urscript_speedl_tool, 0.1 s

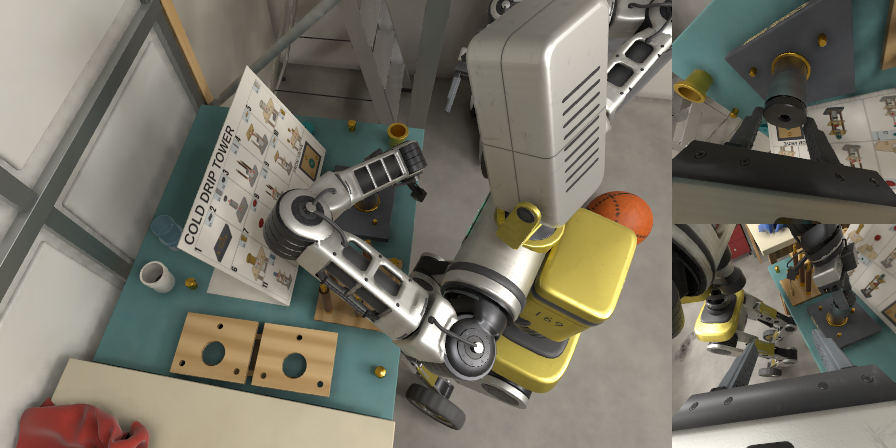R 255 712 628, -30 61 -73, -92 1 39, 76. L 37 835 546, -33 86 39, -77 0 -64, 57. Base. Camera 971, -4 89 45, 100 5 0

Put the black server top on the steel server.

speedl(in_tool([0.000, 0.000, 0.000, 0.00, 0.00, 0.00]), a=5) # right
rq_move(78) # right
speedl(in_tool([0.011, 0.000, 0.017, 0.00, 0.00, 0.00]), a=5) # left
rq_move(146) # left
set_base([0.000, 0.000, 0.00])
